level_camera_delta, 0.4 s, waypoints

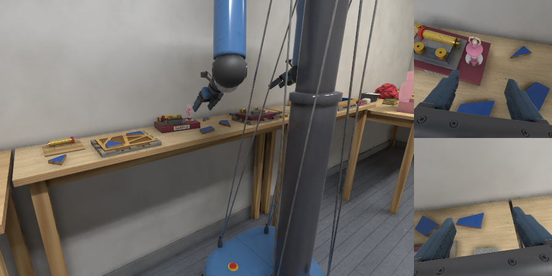R 422 154 1505, -52 57 63, 77 0 63, 94. L -20 218 1142, -41 72 56, 82 3 57, 76. Base. Camera 325, 0 31 95, 100 0 0

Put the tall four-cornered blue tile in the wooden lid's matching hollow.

R500500500 L597529571511555500500 B500500500
